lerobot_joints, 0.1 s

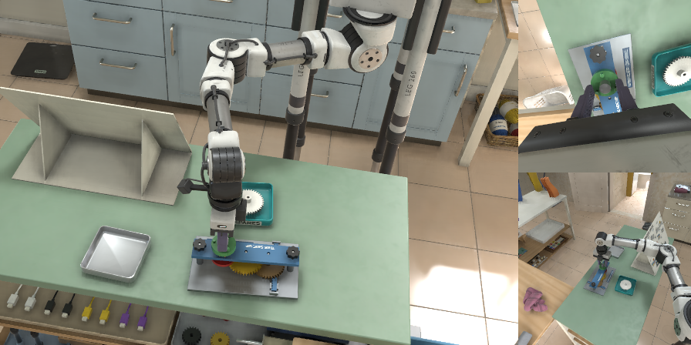R joints 63 93 -87 83 92 -93 -79, 784 -216 968, 0 -1 -100, -99 -16 0, 40. Torso joints 666. Base. Camera 1568 -28 2008, -69 -11 -72, -21 98 6
{"j1.pos": 63.1, "j2.pos": 93.1, "j3.pos": -87.0, "j4.pos": 82.9, "j5.pos": 92.4, "j6.pos": -93.4, "j7.pos": -79.3, "grip.pos": 36, "t1.pos": 666.3, "forward.pos": 0.0, "left.pos": 0.0, "turn_left.pos": 0.0}

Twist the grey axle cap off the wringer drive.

{"j1.pos": 63.1, "j2.pos": 93.1, "j3.pos": -86.9, "j4.pos": 82.9, "j5.pos": 92.4, "j6.pos": -93.4, "j7.pos": -78.8, "grip.pos": 0, "t1.pos": 666.2, "forward.pos": 0.0, "left.pos": -0.1, "turn_left.pos": 0.0}
